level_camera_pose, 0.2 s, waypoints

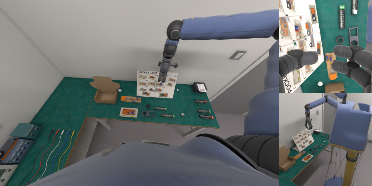R 182 572 546, -2 100 0, -27 -1 -96, 24, tips 0 -24 159, 15 23 160, -15 23 160. Base. Head -5 55. Camera 934, 0 82 57, 100 0 0
R546643386498600500473499404024t500500500i500500500m500500500 B500500500 E500500

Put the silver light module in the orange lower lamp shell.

R571643399499600500466500406024t500501499
